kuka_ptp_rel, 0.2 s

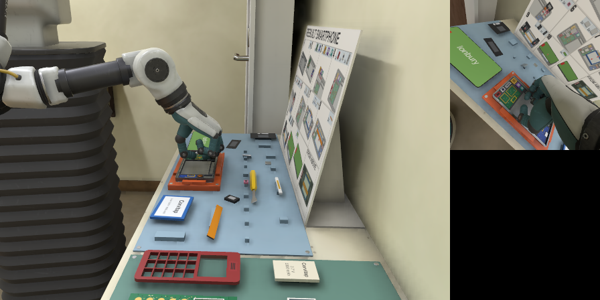R joints -7 36 111 34 -68 10, 402 -363 842, -11 5 -99, 99 6 -11, 4, tips 18 33 107, 18 61 108, 7 43 74, -10 40 66, -22 39 60. Torso joints 398. Base. Camera 361 -1104 1132, 12 93 -34, 99 -13 0

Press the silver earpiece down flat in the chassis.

PTP_REL {A1 1.77, A2 -9.42, A3 1.95, A4 -12.22, A5 -6.26, A6 3.46}
